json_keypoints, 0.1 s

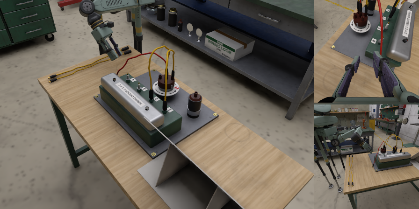R 731 -36 181, 44 46 -77, 79 -60 10, 36. Base. Camera 1867 -32 864, -73 13 -67, 17 99 1
{"arm": {"points": [678.2, -90.9, 273.6, 709.3, -19.4, 178.2, 753.5, -53.0, 183.8]}, "base": [0.0, 0.0, 0.000]}

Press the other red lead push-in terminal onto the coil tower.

{"arm": {"points": [695.0, -138.4, 271.6, 715.7, -77.5, 166.5, 762.6, -107.1, 173.4]}, "base": [0.0, 0.2, 0.000]}
